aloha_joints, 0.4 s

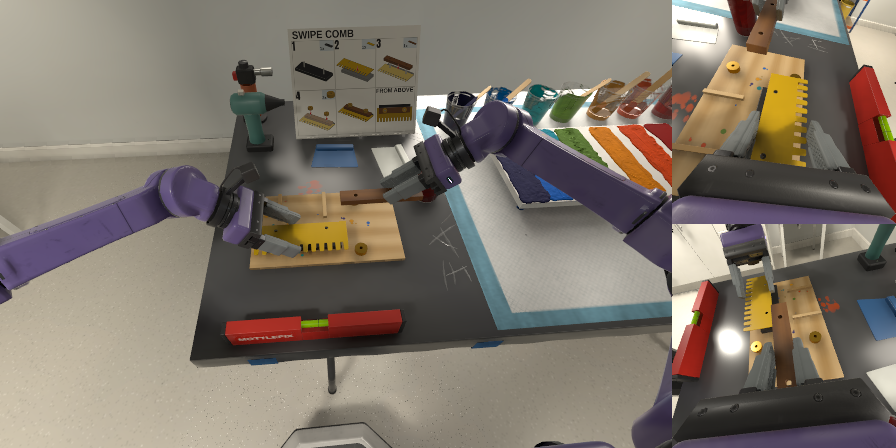R joints 77 56 102 89 107 77 -88, 553 -149 111, 1 79 -62, 100 -1 0, 27. L joints 82 51 87 102 112 53 -73, 500 45 63, 0 -79 -62, -100 1 0, 67. Torso joints 618. Base. Head -5 52. Camera 125 -7 567, 61 -5 -79, -9 -100 0
[1.424, 0.884, 1.521, 1.780, 1.950, 0.931, -1.279, 0.71, 1.344, 0.971, 1.780, 1.557, 1.876, 1.340, -1.541, 0.29, 0.618, 0.000, 0.000, 0.000, -0.087, 0.909]

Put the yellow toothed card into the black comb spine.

[1.406, 0.878, 1.517, 1.767, 1.952, 0.920, -1.294, 0.61, 1.343, 0.971, 1.780, 1.557, 1.876, 1.340, -1.541, 0.00, 0.618, 0.000, 0.000, 0.000, -0.085, 0.906]
